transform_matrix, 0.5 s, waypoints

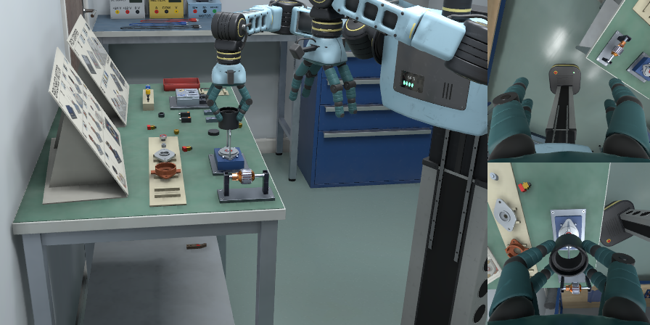R 380 -397 142, 0 1 -100, -85 53 1, 36, tips 19 -26 130, 19 26 131, -19 25 130, -19 -25 130. L 408 -51 272, 0 0 -100, 0 -100 0, 112, tips 19 66 131, 19 -66 131, -19 -66 131, -19 66 131. Base. Camera 1297 790 657, -58 -71 -40, -78 63 2
right matrix: -0.526 -0.850 0.002 0.380 -0.850 0.526 0.013 -0.397 -0.012 0.005 -1.000 0.142; gripper: 0.036; thumb: 0.019 -0.026 0.130; index: 0.019 0.026 0.131; middle: -0.019 0.025 0.130; ring: -0.019 -0.025 0.130
left matrix: 1.000 0.000 -0.002 0.408 0.000 -1.000 0.002 -0.051 -0.002 -0.002 -1.000 0.272; gripper: 0.112; thumb: 0.019 0.066 0.131; index: 0.019 -0.066 0.131; middle: -0.019 -0.066 0.131; ring: -0.019 0.066 0.131
base: 0.000 0.000 0.000

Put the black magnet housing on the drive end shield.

right matrix: -0.525 -0.851 0.003 0.379 -0.851 0.525 0.013 -0.397 -0.012 0.005 -1.000 0.087; gripper: 0.021; thumb: 0.019 -0.012 0.126; index: 0.020 0.003 0.123; middle: -0.018 0.004 0.123; ring: -0.018 -0.005 0.124
left matrix: 1.000 0.000 -0.001 0.408 0.000 -1.000 0.001 -0.051 -0.001 -0.001 -1.000 0.272
